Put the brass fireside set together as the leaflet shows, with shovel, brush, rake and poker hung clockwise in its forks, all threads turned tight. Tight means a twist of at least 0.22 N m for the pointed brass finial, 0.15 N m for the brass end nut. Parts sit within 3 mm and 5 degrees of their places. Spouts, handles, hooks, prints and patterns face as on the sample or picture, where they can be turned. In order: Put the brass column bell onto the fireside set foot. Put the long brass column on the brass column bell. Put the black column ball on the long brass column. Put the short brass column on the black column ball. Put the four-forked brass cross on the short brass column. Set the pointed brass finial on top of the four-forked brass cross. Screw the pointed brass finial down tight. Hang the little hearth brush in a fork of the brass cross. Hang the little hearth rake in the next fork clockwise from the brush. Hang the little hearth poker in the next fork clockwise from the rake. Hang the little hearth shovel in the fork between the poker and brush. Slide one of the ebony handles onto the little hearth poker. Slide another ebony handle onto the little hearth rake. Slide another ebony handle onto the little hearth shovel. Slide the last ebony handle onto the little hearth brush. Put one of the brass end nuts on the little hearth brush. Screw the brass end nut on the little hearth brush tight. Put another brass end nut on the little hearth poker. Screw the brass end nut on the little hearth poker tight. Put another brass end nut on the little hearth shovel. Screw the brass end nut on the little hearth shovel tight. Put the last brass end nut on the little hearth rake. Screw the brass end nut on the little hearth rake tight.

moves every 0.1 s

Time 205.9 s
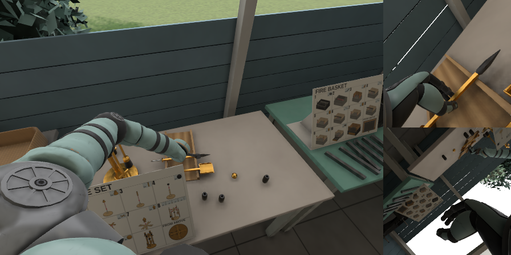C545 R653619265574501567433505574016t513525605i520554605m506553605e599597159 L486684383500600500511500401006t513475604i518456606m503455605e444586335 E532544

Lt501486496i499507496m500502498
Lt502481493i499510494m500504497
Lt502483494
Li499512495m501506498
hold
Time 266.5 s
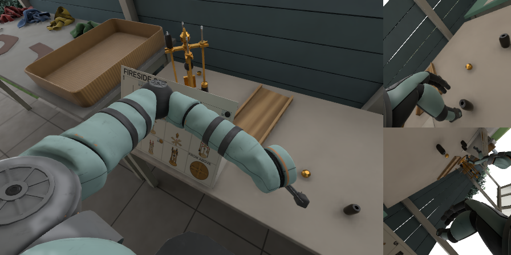C552 R643593252573501568432505573016t513525605i520554605m506553605e594579141 L547627304500600500439500421046t512490604i518432605m503432605e472574330 E532544

L499510500t501494500i500505500m500505500
L498520500
L498524500i500505500m500505500
L498523500i500501500m500501500
L499521500t500493499i500504499m500502500
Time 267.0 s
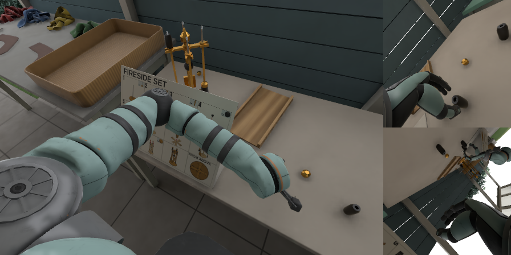C552 R643593252573501568432505573016t513525605i520554605m506553605e594578141 L546636305500600500439500421035t513484604i518437605m504437605e471580328 E532544

L499518500t500499500i500501500m500501500
L499510499t500495500i500504500m500502500
L499504499t500502500i500500501m500501500
hold
Lt500499500i500502500m500502500
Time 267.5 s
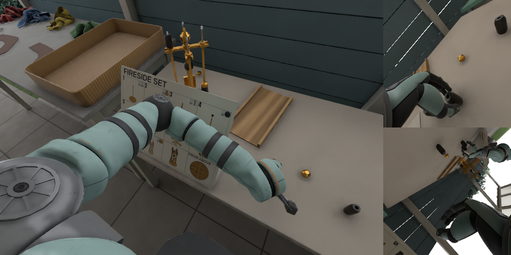C552 R643593252573501568432505573016t513525605i520554605m506553605e594579141 L546641304500600500439500421031t513482604i518439606m504438605e471582327 E532544

Lt500496500i500507499m500505500
hold
Lt500496500i500505500m500505500
Lt500497500i500504500m500505500
Lt500501500i500499500
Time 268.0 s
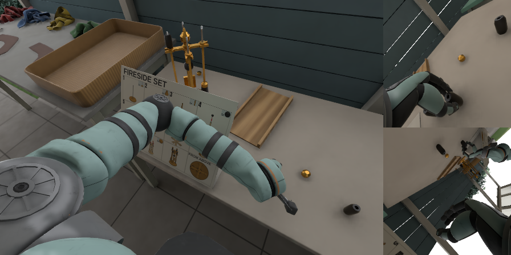C552 R643593252573501568432505573016t513525605i520554605m506553605e594579141 L546641304500600500439500421020t513478604i518446605m504445605e471582327 E532544

Lm500505500
Lm500505500
Lm500505500
Lm500505500
Lt500496500i500501500m500500499
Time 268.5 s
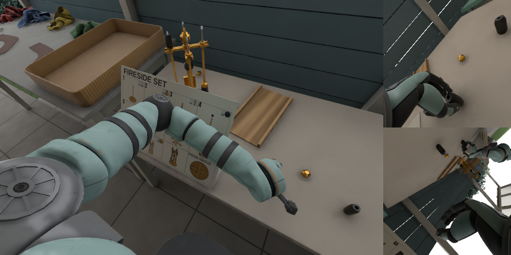C552 R643593252573501568432505573016t513525605i520554605m506553605e594579141 L546641304500600500439500421020t513480604i518444605m504451606e471582327 E532544

Lt500491498i500504499m500500499
Lt500492498
Lt500494499m500503499
Lt500494499i500504499m500504498
Lt500493499i500505499
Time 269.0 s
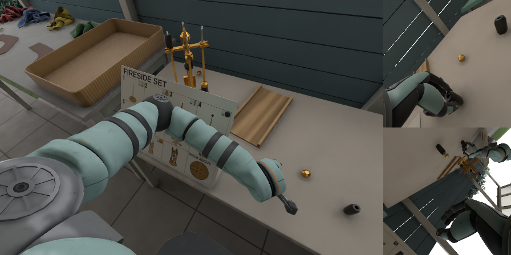C552 R643593252573501568432505573016t513525605i520554605m506553605e594579141 L546641304500600500439500421016t513477604i518446605m503450605e471582327 E532544

Lt500492498m500504499
L499498500t500491498i499505499
L499486501e502489505
L499472503i499506499e501480509
L498459509
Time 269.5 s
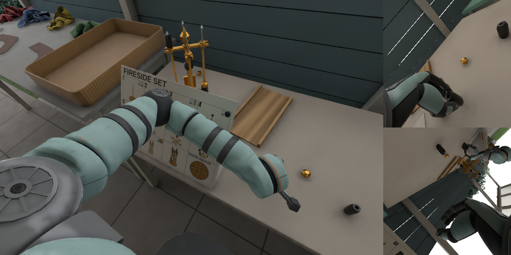C552 R643593252573501568432505573016t513525605i520554605m506553605e594578140 L546636305500600500439500421016t513476604i517446605m503451605e471578329 E532544

L496452517
L494451522t500490498i500506498m501505498
L493452525t500489497i500507498
L491454528t501487496i500508497
L490456529
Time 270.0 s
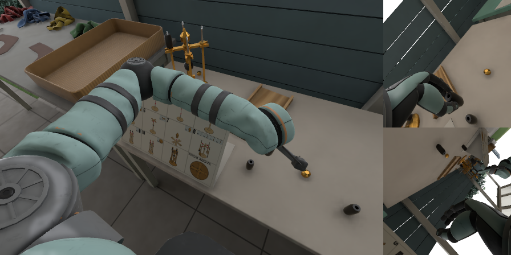C552 R643593252573501568432505573016t513525605i520554605m506553605e594579141 L543608317500600500439500421015t513476604i518447605m504451605e463561336 E532544

L489457531
L487458532500501500500
L485459533
L484460534
L483461535
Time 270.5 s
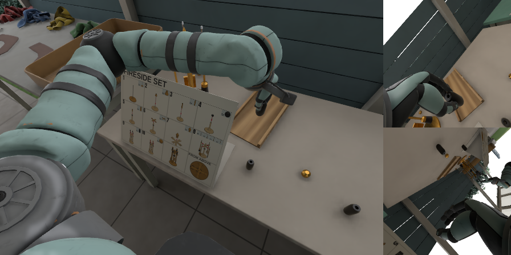C552 R643593252573501568432505573016t513525605i520554605m506553605e594579141 L537584336500600499438500421015t513476604i518447605m504451605e450546338 E532544

L481463536
L479466537
L477468537
L475470537
L473472538
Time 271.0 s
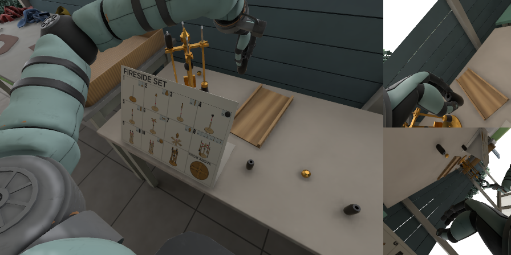C552 R643593252573501568432505573016t513525605i520554605m506553605e594579140 L526565356500600499438500421015t513476604i518447605m504451605e438539336 E532544

L471475539
L468478539
L465482538
L463487538501499501500
L461492537
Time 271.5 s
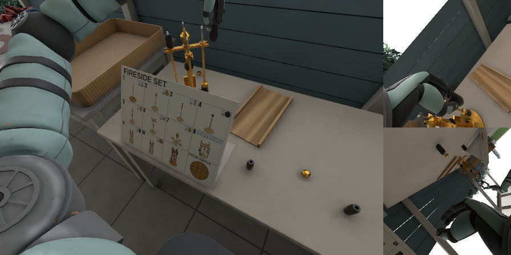C552 R643593252573501568432505573016t513525605i520554605m506553605e595578140 L508554378500600499439499421015t513476604i518447605m504451605e429536334 E532544

L460497535
L464501529
L470505521
L482507511
L494507503
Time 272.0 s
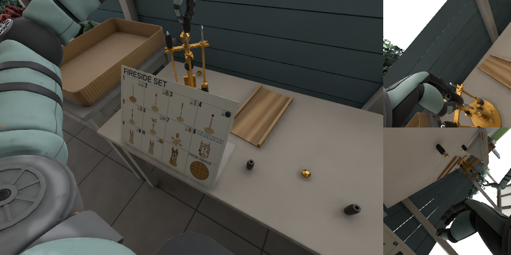C552 R643593252573501568432506573016t513525605i520554605m506553605e595578140 L492555392500600500439500421015t513476604i518447605m504451605e423537332 E532544

Lt501490497i499506498
L500502499t500492498i500505499m500504498
hold
hold
hold
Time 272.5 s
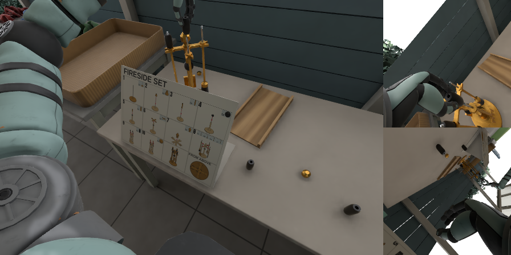C552 R643593252573501568432505573016t513525605i520554605m506553605e595578140 L491556392499600500439500421015t513477604i518447605m504451605e423538332 E532544

hold
L500500498
hold
hold
L500501499
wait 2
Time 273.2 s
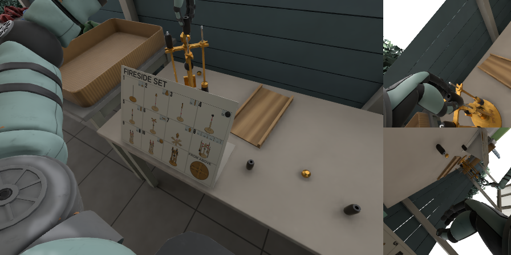C552 R643593252573501568432505573016t513525605i520554605m506553605e595578140 L492556392499600500439500421015t513477604i518447605m504451605e423538332 E532544

L499501499500500499500
L498503499499500498500
L497505500499500497500
L497506500
L498506499500500499500
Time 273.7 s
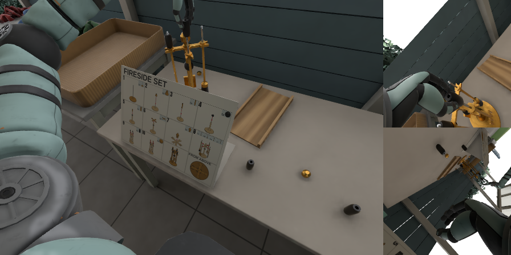C552 R643593252573501568432506573016t513525605i520554605m506553605e595578140 L491558392503600499439501421015t513477604i518447605m504451605e422539331 E532544

L499505499500500499500
L499506499
L499506499
L499505500
hold
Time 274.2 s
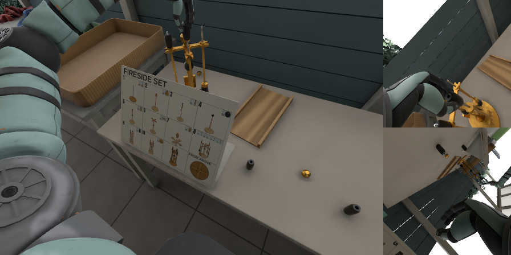C552 R643593252573501568432505573016t513525605i520554605m506553605e595578140 L491560392503600499439501421015t513477604i518447605m504451605e420540331 E532544

hold
hold
L500510498
L500520498
L499523499
L499521499
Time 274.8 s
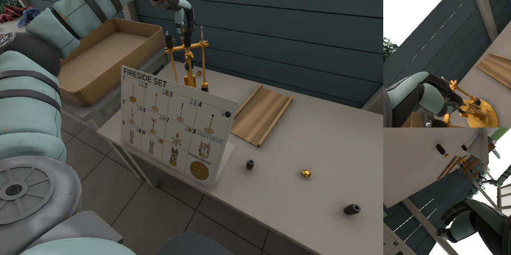C552 R643593252573501568432505573016t513525605i520554605m506553605e595578140 L491567392503600499439501421015t513477604i518447605m504451605e419543331 E532544

L499516499
L500510499t501493498i499504498m500502499
L500505499t500498500i500501500m500501500
L499502499t500501500i500499500m500499500
Lt500501500i500499500m500499500
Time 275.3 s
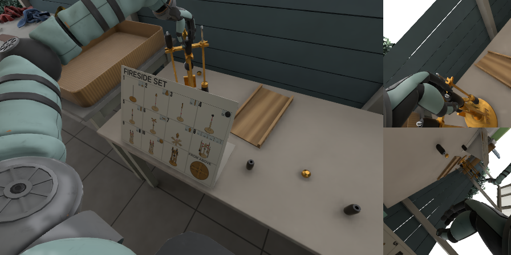C552 R643593252573501568432506573016t513525605i520554605m506553605e595578140 L491572392503600499439501421017t513478605i518446605m504450605e418544330 E532544

Lt500502500i500498500m500498500
Lt500502500i500497500m500497500
Lt500505500i500494500m500493500
Lm500490500
Lt500503500i500496500
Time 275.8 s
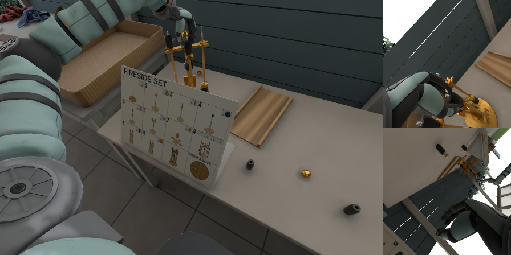C552 R643593252573501568432505573016t513525605i520554605m506553605e595578140 L491572392503600499439501421028t513482604i518440605m503443605e418544330 E532544

Lt500501500
hold
hold
hold
L499488499t500505500i500495500m500495500
L500474499t500507500i500493500m500493500
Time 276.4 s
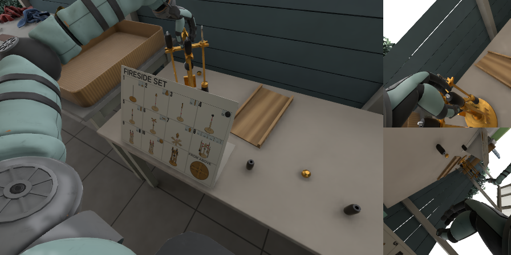C552 R643593252573501568432506573016t513525605i520554605m506553605e595578140 L491570392503600499439501421034t513484604i518438605m503438605e419544330 E532544

L505465496500499500500t500506500
L512463490499498500500
L524470481499496500500
L535480472499494500500
L540491466499493500500
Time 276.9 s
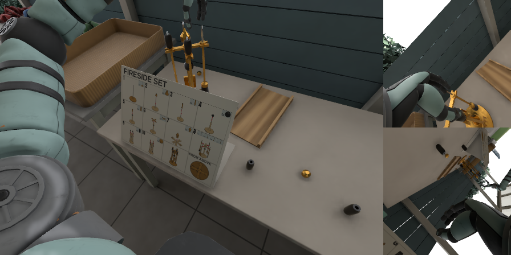C552 R643593252574501568432506573016t513525605i520554605m506553605e595578140 L501553384503600497444500417046t513490604i518432605m503432605e426536333 E532544

L540501464499494499500
L538509463499494499500
L536514462499495500500
L533520462499495500500
L530525462499495500500
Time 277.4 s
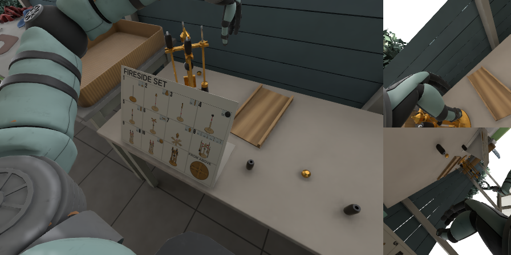C552 R643593252574501568432505573016t513525605i520554605m506553605e595578140 L522558364504600497453499411046t513490604i518432605m503432605e437535336 E532544

L527529462500496500500
L524532463500497500500
L520535463500497500500
L517538464500497500500
L514541466500498500500
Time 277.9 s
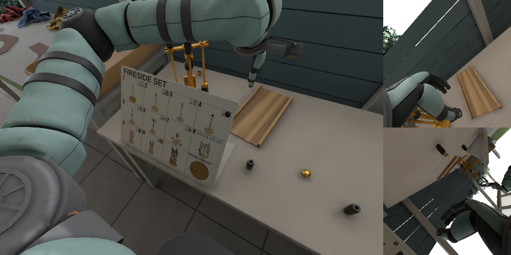C552 R643593252573501568432505573016t513525605i520554605m506553605e594578140 L533574346503600498459499409046t513490604i518432605m503432605e450539337 E532544

L511543467500498501500
L507544469500498501500
L504545471500499501500
L501548473500500501500
L499549475501500501500
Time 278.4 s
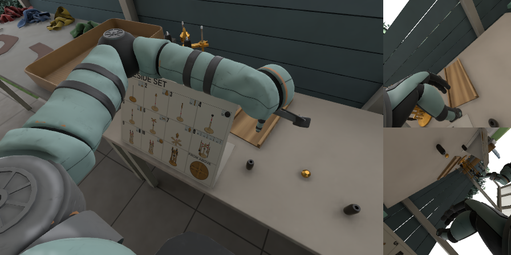C552 R643593252573501568432505573016t513525605i520554605m506553605e594578141 L538601328501600498462499408046t513490604i518432605m503432605e460550337 E532544

L497550477501500501500
L495549480
L495541487
L496531493500500500500
L498520497
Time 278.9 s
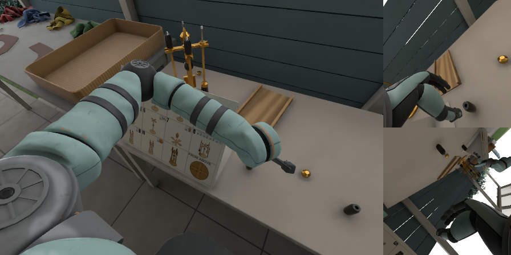C552 R643593252573501568432505573016t513525605i520554605m506553605e594578140 L537624319500600499462500407046t513490604i518432605m503432605e465565335 E532544

L499511499
L499505499
hold
hold
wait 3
L498500501
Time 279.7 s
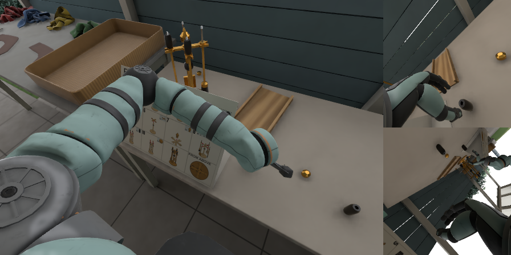C552 R643593252573501568432505573016t513525605i520554605m506553605e594578141 L537627319500600499462499407046t513490604i518432605m503432605e465567334 E532544

hold
L499501500
hold
hold
L499510499t500496500i499503500m500503500
L499519499501500500500t500494500i499505500m500505500
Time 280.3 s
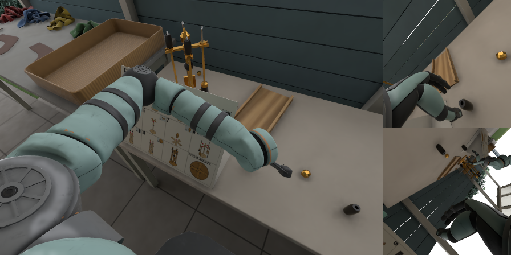C552 R643593252573501568432505573016t513525605i520554605m506553605e594578141 L536629319500600499462499407045t513489604i518432605m503432605e464568334 E532544

L499523500i500505500m500505500
L499524500t500499500i500501500m500501500
L499522500t500495500i500503500m500502500
L499518499t500499500i500502500m500502500
L499510499t500497500i500503500
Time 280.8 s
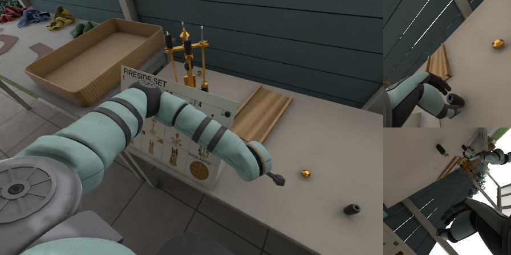C552 R643593252573501568432505573016t513525605i520554605m506553605e594578141 L536639319500600500462500407034t513484605i518437605m503437605e465575332 E532544

Lt500500499i500501500
L499501500t499500500
Lt500498500i500503500m500503500
Lt500496500i500505500m500505500
Lt500495500i500505500m500505500
Lt500496500i500505500m500505500
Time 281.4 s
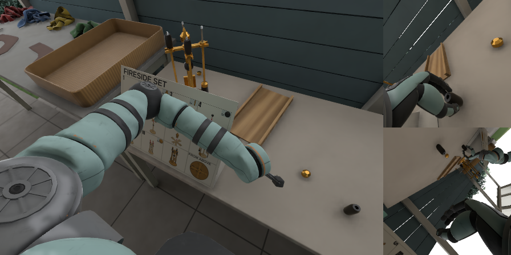C552 R643593252573501568432505573016t513525605i520554605m506553605e594578141 L536641319500600500462500407024t513480604i518443605m504442605e465576332 E532544

Lt500496500i500505500m500505500
Lt500496500i500505500m500505500
Lt500501500i500500499m500506500
Li500499500m500506500
Lt500498500i500502500m500501500
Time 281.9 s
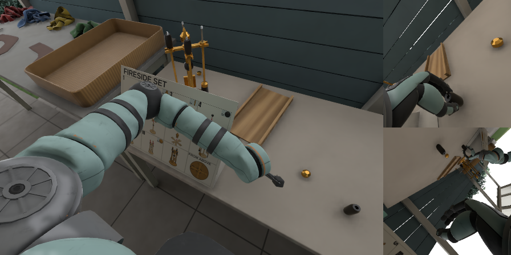C552 R643593252573501568432505573016t513525605i520554605m506553605e594578141 L536641319500600500462500407019t513479605i518445605m503450606e465576332 E532544

Lt501491498i500506499m500500499
Lt501487497i500509498m500500499
Lt501490498i500506499m500501499
Lt501490498i499507498m500502499
Lt501491498
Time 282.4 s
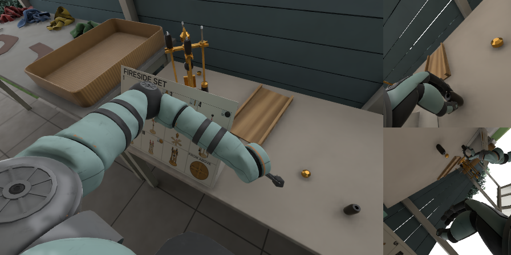C552 R643593252573501568432505573016t513525605i520554605m506553605e594579141 L536641319500600500462500407016t513476604i518446606m503449605e465576332 E532544

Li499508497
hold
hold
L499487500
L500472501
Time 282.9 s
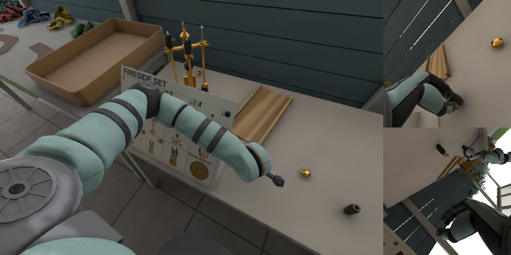C552 R643593252573501568432505573016t513525605i520554605m506553605e594578141 L536640319500600500462500407016t512476604i518446605m503450605e464574332 E532544

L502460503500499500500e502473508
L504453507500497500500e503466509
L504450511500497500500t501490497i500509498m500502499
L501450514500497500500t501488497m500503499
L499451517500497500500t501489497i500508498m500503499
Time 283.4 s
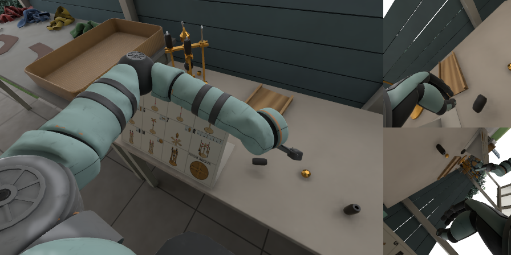C552 R643593252573501568432505573016t513525605i520554605m506553605e594578140 L538613324500600500466500406003t513468602i518454604m503451604e464558336 E532544

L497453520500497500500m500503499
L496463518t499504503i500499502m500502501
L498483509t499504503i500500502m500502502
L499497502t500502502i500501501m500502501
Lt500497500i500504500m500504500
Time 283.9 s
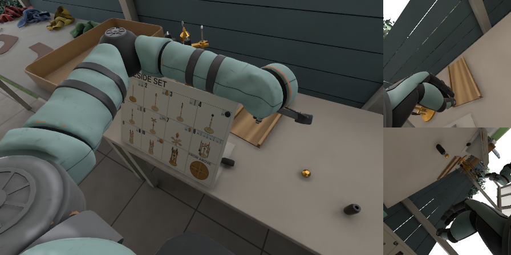C552 R643593252573501568432505573016t513525605i520554605m506553605e594578140 L537598331500600500468500405001t513468604i518455605m503455605e461547337 E532544

Lt500495500
hold
Lt500496499i500504499
L499504497500500502500
L498513491501501507500t500506500i500494501m500491501
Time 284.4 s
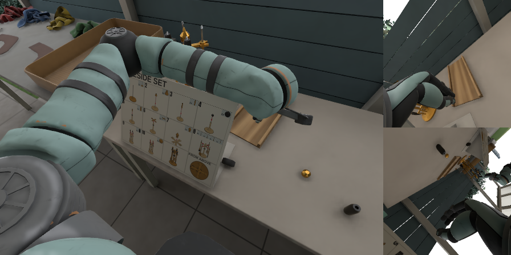C552 R643593252573501568432505573016t513525605i520554605m506553605e594578140 L537598331500600500468500405000t512465605i518457606m503458605e461547337 E532544

L497522486502502512500t500519501i500483502m500480501
L496530483503502515500t500524500i501477500m500478500
L495535482504502516500i500482499
L494537483505502517500i500487497m500490499
L492538486506502517500
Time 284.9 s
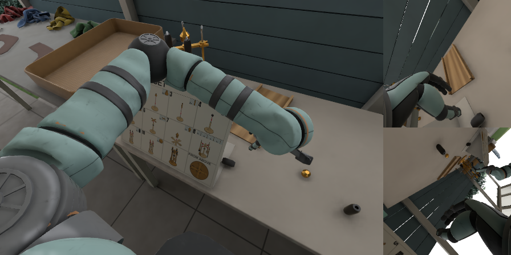C552 R643593252574502568432505573016t513525605i520554605m506553605e594578140 L535612323475597506466497406038t512488605i518438606m503435605e476551333 E532544

L489540490507503516500i500495499
L487538494507503514500e520521489
L487531498506502511500e512520491
L489523501504501508500
L492514501
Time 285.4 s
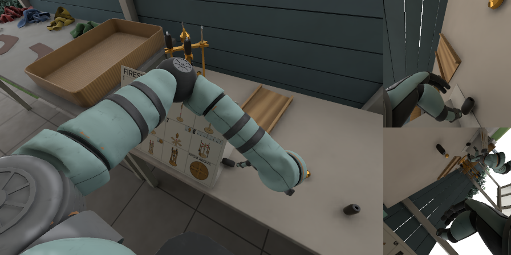C552 R643593252573501568432505573016t513525605i520554605m506553605e594579141 L528632320450584520462499407046t512490604i518431605m503431605e486560328 E532544

L495508501
hold
hold
hold
L494508500500501500500t501494500i500505500m500504500
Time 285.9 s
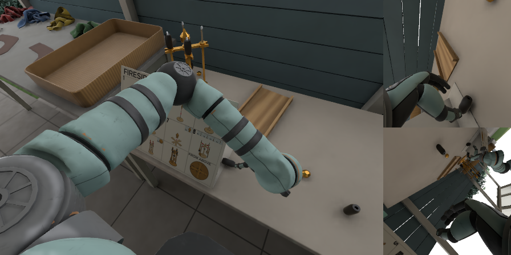C552 R643593252573501568432505573016t513525605i520554605m506553605e594579141 L527634321450584520462499407046t512490604i518431605m503431605e486562328 E532544

L489516501m500505500
L487519503501501500500i500505500m500505500
L488519504t500499500i499500500m501500500
L489518503t500495500i499503500m500501500
L491515503t500499500i500502500m500502500
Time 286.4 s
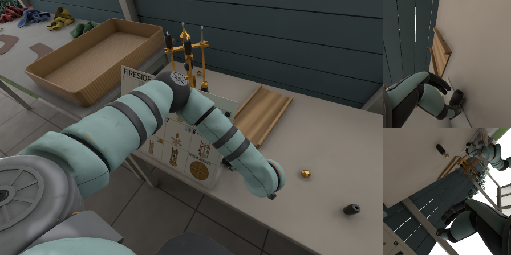C552 R643593252573501568432505573016t513525605i520554605m506553605e594579141 L522642322450584521461500408037t513485604i518436605m504436605e482568328 E532544

L494509502t500498500m500501500
Lt500493499i500505500m500504500
Lt500499500i500501500m500501500
Lt500494499i500503500m500502500
Lt500498500i500503500m500504500
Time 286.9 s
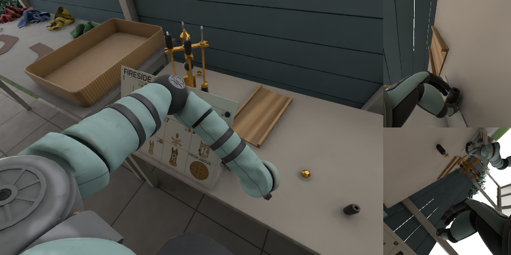C552 R643593252573501568432505573016t513525605i520554605m506553605e594579141 L520645323450584521461500408027t513480604i518440605m504439605e480569328 E532544

Lt500497500i500504500
Lt500498500i500504500m500505500
Lt500497500i500504500m500505500
Lt500499500i500500501m500505500
Lt500502500i500499500m500502500
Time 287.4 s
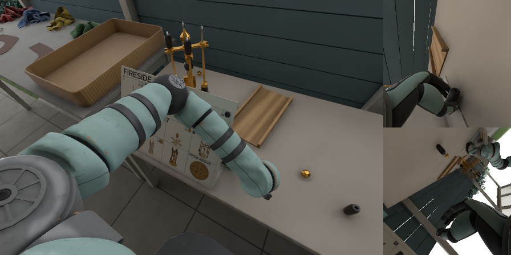C552 R643593252573501568432505573016t513525605i520554605m506553605e594579141 L520645323450584521461500408020t513477604i518444606m504445606e480569328 E532544

Lt500496499i500503499m500500499
Lt500490498i500507498m500502499
Lt501486496i500509497m500503498
hold
Lm500505499
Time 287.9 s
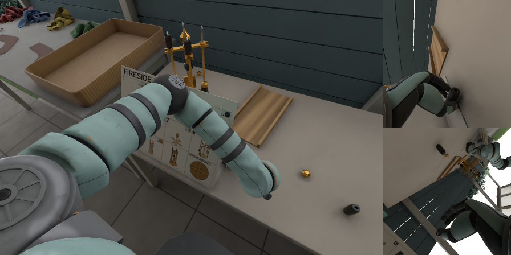C552 R643593252573501568432505573016t513525605i520554605m506553605e594579141 L520645323450584521461500408017t513475604i518446605m503445605e480569328 E532544

Lt501488497
Li499509498
hold
L499499499
L500487500
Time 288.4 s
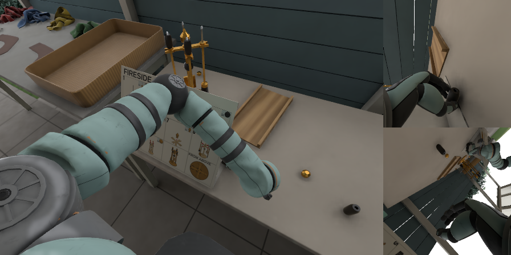C552 R643593252573501568432505573016t513525605i520554605m506553605e594579141 L520644323450584521461500408017t513475604i518446605m503447605e481569328 E532544

L502473501
L507462504
L512455508500499499500e501467506
L514452512500496494500e496467506
L515452515501493489500e492467506
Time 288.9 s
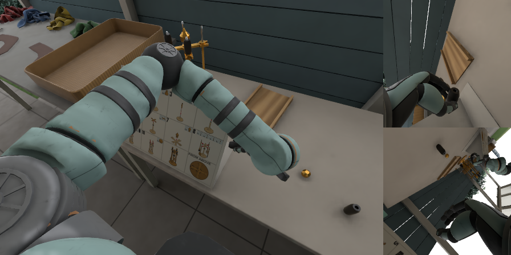C552 R643593252573501568432505573016t513525605i520554605m506553605e594578140 L526621327455587519464502407017t513475604i518446605m503447605e480554332 E532544

L514453518501492486500e489469505
L513454520501491485500e485473505
L511455523501491484500
L508456525501492484500
L505457527501493484500
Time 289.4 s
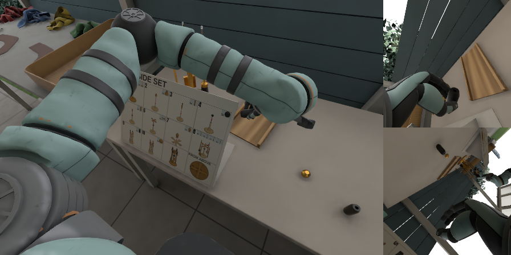C552 R643593252573501568432505573016t513525605i520554605m506553605e594579141 L533596339479597515482511402017t513475604i518446605m503447605e471539335 E532544

L502457530501493484500
L499459532500493484500
L495460533500494483500
L491462535501494483500
L488465536501494483500
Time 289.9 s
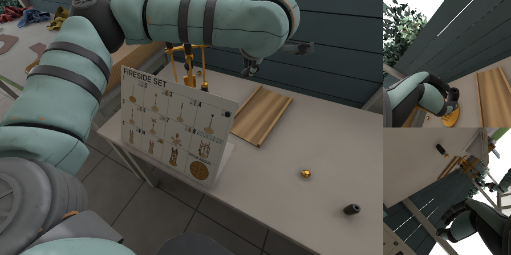C552 R643593252573501568432505573016t513525605i520554605m506553605e594579140 L533573357508599513498514401017t513475604i518446605m503447605e456533336 E532544

L484468537500495483500
L481470538500496483500
L478472539500496482500
L475475539500496482500
L472478539500497482500
